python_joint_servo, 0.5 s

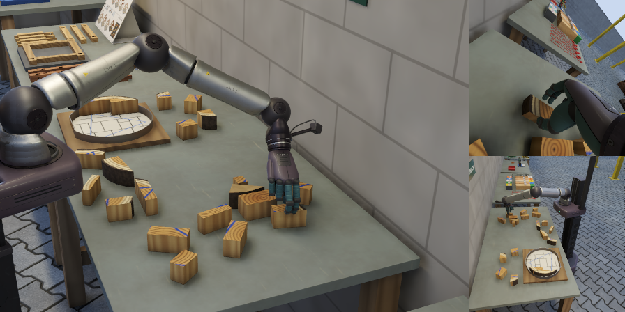R joints -4 79 -52 59 15 63 97, 587 -305 61, -1 -2 -100, -51 -86 3, 38, tips 15 21 125, 24 74 126, 6 74 125, -10 40 66, -21 39 60. Torso joints 768. Base. Camera -429 -1337 892, 57 70 -44, 78 -63 1
arm.servo_j([-0.072, 1.375, -0.908, 1.026, 0.268, 1.099, 1.684])
arm.gripper.move(0.038)
arm.move_thumb(0.015, 0.021, 0.125)
arm.move_index(0.024, 0.074, 0.126)
arm.move_middle(0.006, 0.074, 0.125)
arm.move_ring(-0.010, 0.040, 0.066)
arm.move_little(-0.021, 0.039, 0.060)
torso.move(0.768)
base.move(0.000, 0.000, 0.000)

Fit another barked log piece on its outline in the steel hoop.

arm.servo_j([-0.068, 1.402, -0.899, 1.015, 0.273, 1.086, 1.699])
arm.gripper.move(0.019)
arm.move_thumb(0.016, 0.033, 0.122)
arm.move_index(0.024, 0.067, 0.125)
arm.move_middle(0.006, 0.069, 0.125)
arm.move_ring(-0.010, 0.041, 0.065)
arm.move_little(-0.021, 0.039, 0.059)
